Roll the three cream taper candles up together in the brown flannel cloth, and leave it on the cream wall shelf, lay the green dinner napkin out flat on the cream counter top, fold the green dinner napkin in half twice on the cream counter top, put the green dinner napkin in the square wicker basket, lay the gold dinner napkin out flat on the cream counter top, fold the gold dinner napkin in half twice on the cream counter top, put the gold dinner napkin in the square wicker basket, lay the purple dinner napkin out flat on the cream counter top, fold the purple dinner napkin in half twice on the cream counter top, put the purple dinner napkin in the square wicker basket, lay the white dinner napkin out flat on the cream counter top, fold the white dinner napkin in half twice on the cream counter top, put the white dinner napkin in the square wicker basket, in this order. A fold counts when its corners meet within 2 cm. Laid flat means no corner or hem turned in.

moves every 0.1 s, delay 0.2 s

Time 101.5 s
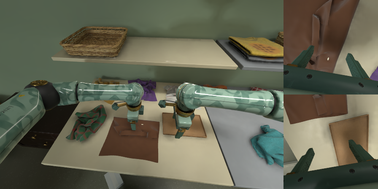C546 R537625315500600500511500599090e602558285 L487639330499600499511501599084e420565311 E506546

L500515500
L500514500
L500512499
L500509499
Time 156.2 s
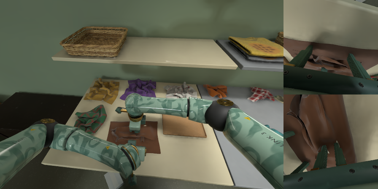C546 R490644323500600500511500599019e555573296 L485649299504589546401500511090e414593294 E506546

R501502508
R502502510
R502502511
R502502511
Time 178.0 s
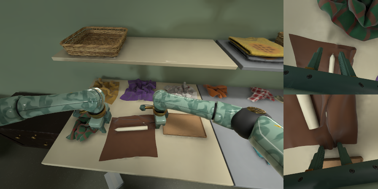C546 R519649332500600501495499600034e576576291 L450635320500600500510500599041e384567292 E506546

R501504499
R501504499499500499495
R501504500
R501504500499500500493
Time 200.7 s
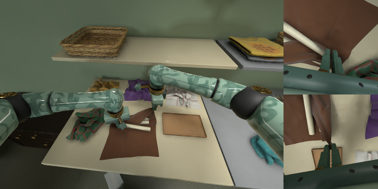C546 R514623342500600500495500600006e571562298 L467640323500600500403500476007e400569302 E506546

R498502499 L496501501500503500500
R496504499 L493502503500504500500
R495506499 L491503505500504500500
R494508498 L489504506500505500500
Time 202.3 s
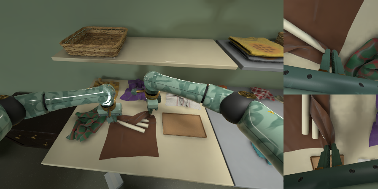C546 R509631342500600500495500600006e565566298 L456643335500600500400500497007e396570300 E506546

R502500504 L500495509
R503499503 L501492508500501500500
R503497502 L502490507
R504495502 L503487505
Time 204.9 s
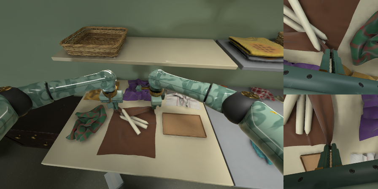C546 R515632350501600507499493600006e567566297 L458634349501600505400500504007e401565304 E506546

R501509509504502500500 L499509510504501500500
R501508509505502500500 L500508511505501500500
R502507509506501500500 L501507512505501499500
R502506510507501500500 L501506514506501499500
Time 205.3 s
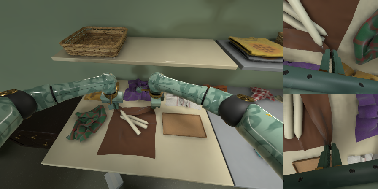C546 R516636354501599514502486599006e565569297 L458639354501599510400500505007e402568304 E506546

R502506511507502500500e501501499 L500506516506501500500
R502506511507502500500e500501500 L501506517506501500500
R502505512507502500500 L502506518507501499500
R502505512508502500500 L501505518507501499500
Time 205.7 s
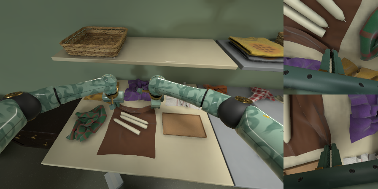C546 R517639359502597523504477597006e565570296 L458642360501598518400500507007e404570304 E506546

R502505511508502500500 L501504517506501500500
R502505510507502500500 L501504516506501500500
R502505510506501500500 L501504515506501500500
R501504509506501500500 L501503514506501500500
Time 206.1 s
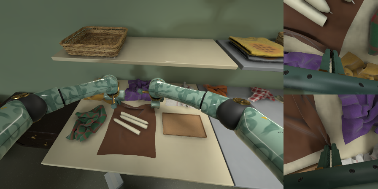C546 R518642364503594533507467594006e565571296 L459644368502596527400500509007e407573304 E506546

R501502507506501500500 L501502511506501499500
R501501505505502500500 L501501508505501499500
R501500503504501500500 L500501505504501500500
hold
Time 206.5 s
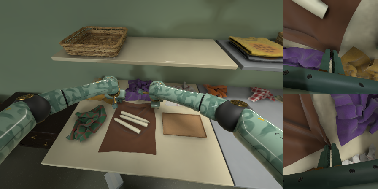C546 R518643367504591541508459591006e564573295 L459646373504594535401500510007e409574304 E506546

R501500500501500500500 L500499500501500500500
L500499500
hold
R500499500500501500500
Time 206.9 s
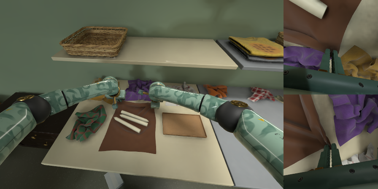C546 R518644368505590543509456590006e564573295 L459646375504593537401500511007e409575304 E506546

R502499500500502498500 L499501500
R504499500500502495500 L499504500
R506500499500503493500 L499505499
R507500499500504492500 L499504499500500500506
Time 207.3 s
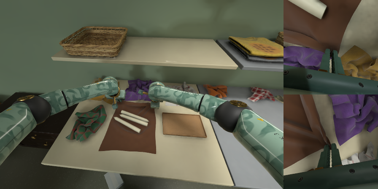C546 R519644368507590543510456589006e564573295 L459646375504593537401500511007e409575304 E506546

R508499498499504491500 L499502500
R508499498499504491500 L500501500500500500512
R506499499500504492500
R505499499500503494500 L500499499
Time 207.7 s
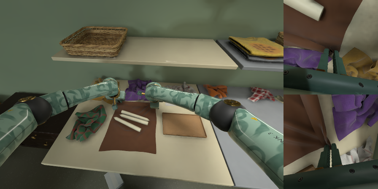C546 R522644368520589541509456590006e560573296 L459648375504593537401500511024e410576304 E506546

R503499499500502496500
R501499500
R500499500
hold
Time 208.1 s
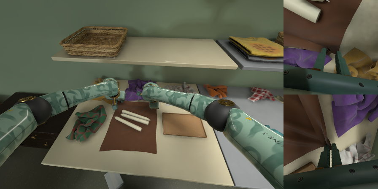C546 R524644367529587540509456589006e556573296 L459648375504593537401500511025e410576304 E506546

hold
L500496498499502501500
L501493496498505502500
L501488493498507503500
L501484491498507503500e493488503
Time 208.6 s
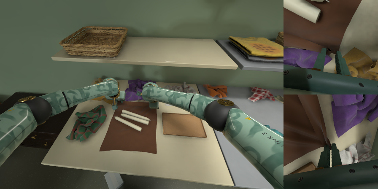C546 R524644367529587540509456589006e555573296 L459647374504593536401500512025e410575304 E506546

L501482489497508503500
L502482489496509503500
L502486489496510504500
L503489489496510504503
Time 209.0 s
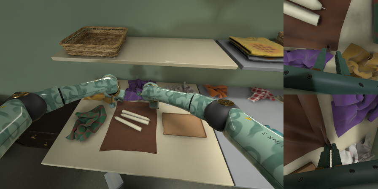C546 R524643367529587540509456589006e555573296 L459641371504594533403496523025e407571305 E506546

L503494490496511503500
L504497491497513503500
L505499490498515503500
L507499490498516502505
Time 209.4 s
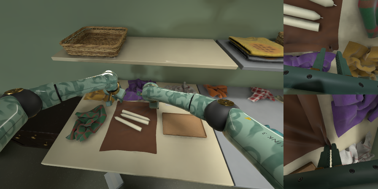C546 R524643367529587540509456589006e555573296 L460637366503596527408493538028e405568305 E506546

L508499489498516502500
L508499489498517503500
L509499489498518503500
L510499489498518503505
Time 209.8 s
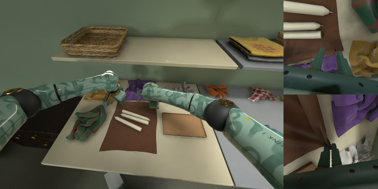C546 R524643367529587540509456589006e555573296 L463636362506597523419491558033e405568305 E506546

L510499488498518503500
L511499488498518503500
L512499489498518503500
L512499488497519503505
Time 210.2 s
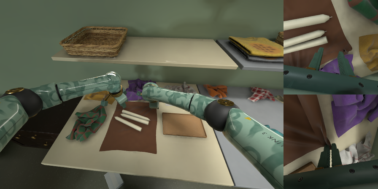C546 R524643367529587540509456589006e555573296 L467636357507598518439490578038e406568306 E506546

L511499488497519503500
L511499489498518503500
L511500489498518502500
L511500489498518503505
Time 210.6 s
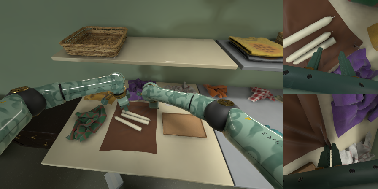C546 R524643367529587540509456589006e555573296 L472636352507599513464491593043e409568307 E506546

L510499490498518503500
L510499491498517503500
L509499491498516502500
L509499492498516502505
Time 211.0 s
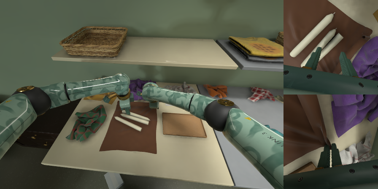C546 R524643367529587540509456589006e555573296 L476636348506600508491493599048e412568308 E506546

L508499493498515503500
L507500494498514503500
L506500494498513502500
L505499495499512502505
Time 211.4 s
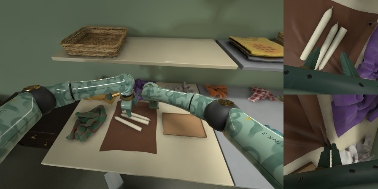C546 R524643367529587540509456589006e555573296 L480636345503600504515496599053e416568309 E506546

L503499496499511502500
L502499497499510501500
L501500499499506501500
L500500499500503500500
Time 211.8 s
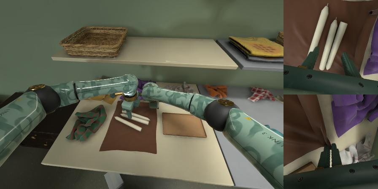C546 R524643367529587540509456589006e555573296 L482636343501600501533499594058e419568309 E506546

L500499500500501500500
hold
hold
hold
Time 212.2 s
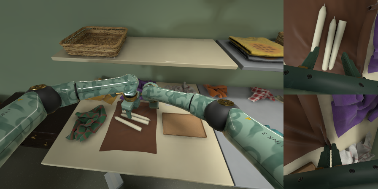C546 R524643367529587540509456589006e555573296 L482636342500600500539500592058e419568310 E506546

R499500500500499503500 L500500499
R498500500500497506500
R497500500500496508500 L501501500500499500500
R497500500501496509500 L502502500
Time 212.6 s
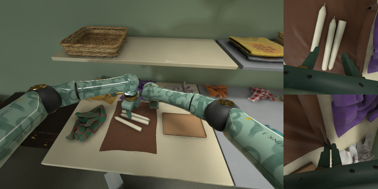C546 R524644368527587540509456589006e556573296 L482636342500600500539500592058e420568310 E506546

R496500500501495510500 L502503499500499500500
R496500499501495511500 L501503499500499500500
R496500500501495511500 L501503500500499500500
R496500500501495511500e518500497 L502504500
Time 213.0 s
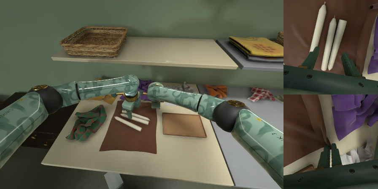C546 R522644368513590543509456589006e563573295 L483637342500600500538500593058e420569310 E506546

R496499500501495511500e517500497 L502507499
R497499500501495510500e515502496 L501510499
R497500499500495509500 L501513500
R497500499500496507500 L502515500
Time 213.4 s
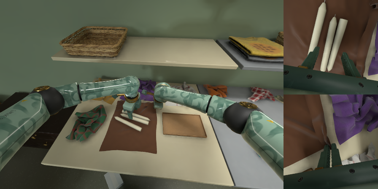C546 R521643368495589545510456589006e571574294 L483639342500600500537500593058e421570309 E506546

R498499499500498504500 L502515500
L501514499
L501511499
L500508500
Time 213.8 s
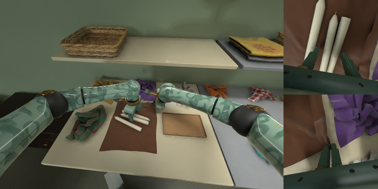C546 R519644368484588545509456590006e575575292 L484645343500600500537500593058e423574308 E506546

L500504500
hold
hold
hold
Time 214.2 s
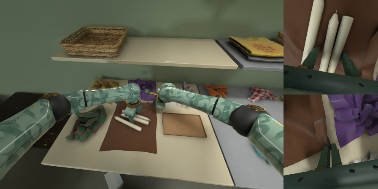C546 R519644368484588544509456590006e575575292 L484649343500600500537500593058e424576307 E506546

L500499500500500500496
hold
hold
L500499499500500500496
hold
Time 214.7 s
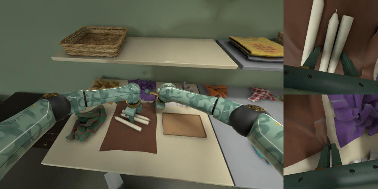C546 R519644368484588544509456590006e575575292 L484649343500600500537500593054e424576307 E506546

L500500500500500500496
L500500500
L500500499500500500496
hold
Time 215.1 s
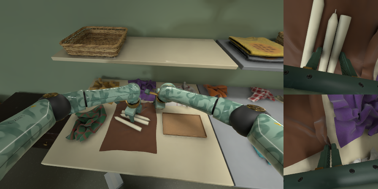C546 R519644368484588544509456590006e575575292 L484649343500600500537500593046e424576308 E506546

L500499500501500500496
L500499500
L499500500500499500496
hold
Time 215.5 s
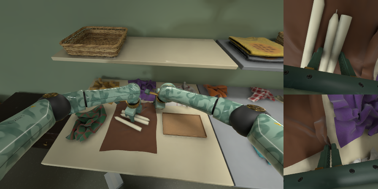C546 R519644368484588544509456590006e575575292 L485649343500600500537500593042e424576308 E506546

L500500500500500500500
hold
L500501499500500500505
hold
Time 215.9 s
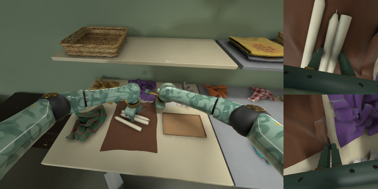C546 R519644368484588544509456590006e575575292 L484649343500600500537500593042e424576308 E506546

hold
hold
hold
hold
hold
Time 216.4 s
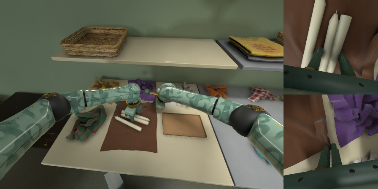C546 R519644368484588544509456590006e575575292 L484649342500600500537500593041e424576308 E506546

hold
L500501500
hold
hold
hold
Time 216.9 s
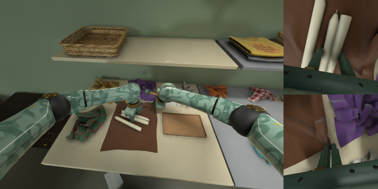C546 R519644368484588545509456590006e575575292 L484649343500600500537500593041e424576308 E506546

hold
hold
hold
L500501500
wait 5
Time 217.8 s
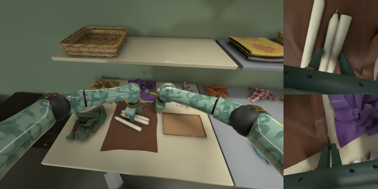C546 R519644368484588545509456590006e575575292 L484649343500600500537500593041e424576308 E506546

hold
hold
hold
hold
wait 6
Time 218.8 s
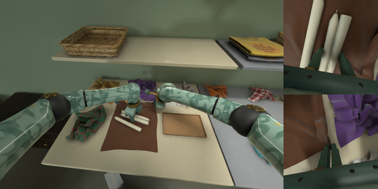C546 R519644368484588545509456590006e575575292 L484649343500600500537500593041e424576308 E506546

hold
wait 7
L500499500
L500497501
L500495501
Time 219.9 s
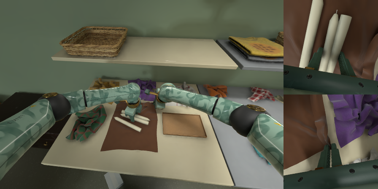C546 R519644368484588545509456590006e575575292 L484649343500600500537500593041e424575308 E506546

L500494501
L500495503500498500500
L501498505500495500500
L501499506500494500500
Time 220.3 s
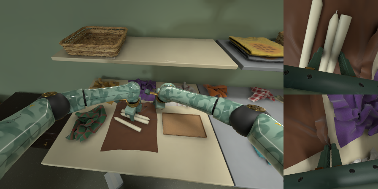C546 R519644368484588544509456590006e575575292 L484647343500600500537500593041e424575308 E506546

L501499507500493500500
L502499508500492500500
L502499509501491500500
L501499509501491500500
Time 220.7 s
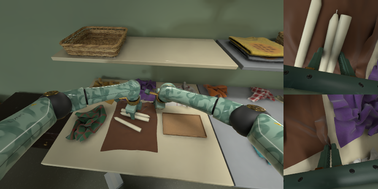C546 R519644368484588544509456590006e575575292 L485647346500600500528500596040e426574308 E506546

L501499508500492500500
L501499506500493500500
L501499505500494500500
L500501503
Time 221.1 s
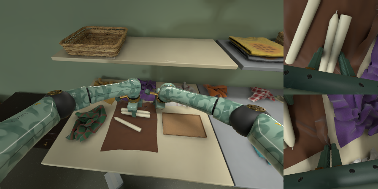C546 R519644368484588544509456590006e575575292 L485647350500600500516500599040e429574309 E506546

L500504502
L500505500
L500504500501500500505
hold
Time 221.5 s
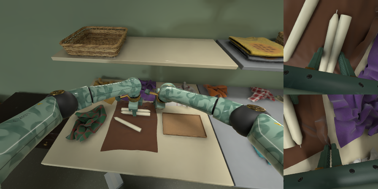C546 R519644368484588544509456590006e575575292 L486648351500600500510500599040e431574309 E506546

L499502500500500500500
hold
hold
hold
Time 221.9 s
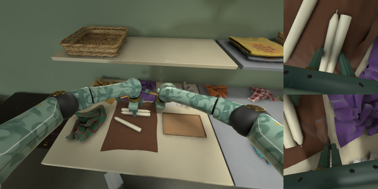C546 R519643368484588545509456590006e575575292 L486649352500600500511500599040e431575309 E506546

hold
hold
hold
L500502500500500500510
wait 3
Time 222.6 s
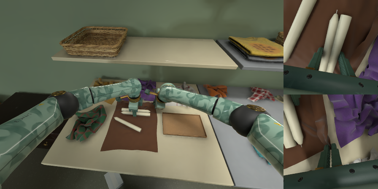C546 R519644368484588545509456590006e575575292 L486649352500600500511500599046e431575309 E506546

hold
L499499499
hold
hold
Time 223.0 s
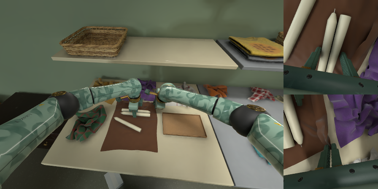C546 R519643368484588544509456590006e575575292 L486649352500600500511500599050e431575309 E506546

hold
L500495499
L500490499
L500485499
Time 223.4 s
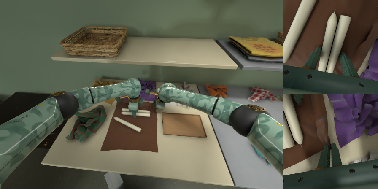C546 R519644368484588544509456590006e575575292 L485649352500600500511500599050e431575309 E506546

L499482499e494487504
L499483499
L498487497500500500497
L497492495500503500497
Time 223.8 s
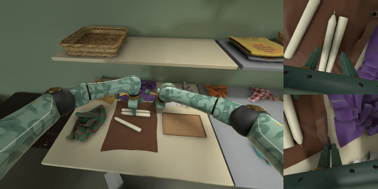C546 R519644368484588544509456590006e575575292 L485643351500600500511500599050e429572310 E506546

L496497492500506500500
L494499489500507500500
L492499485500509500497
L490499482500510500500
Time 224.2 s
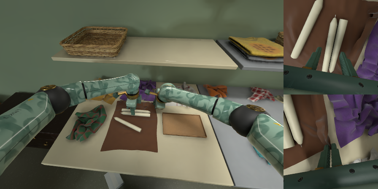C546 R519644368484588544509457590006e575575292 L484640349500600500516500599047e426570310 E506546

L489500480499510500500
L489500479499511501500
L489499479500511501496
L490499482500510500500
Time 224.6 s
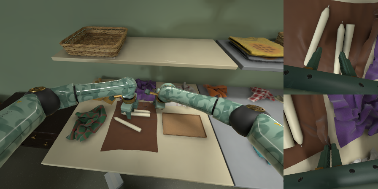C546 R519644368484588544509456590006e575575292 L479640341500600500530500595044e418570309 E506546

L491500484499509500500
L494500488499508500500
L496500492500507500500
hold
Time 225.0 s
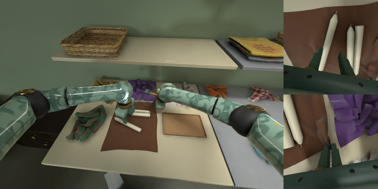C546 R519644368484588544509456590006e575575292 L475640334500600500544500590040e411570307 E506546

L499499499500501500497
hold
hold
hold
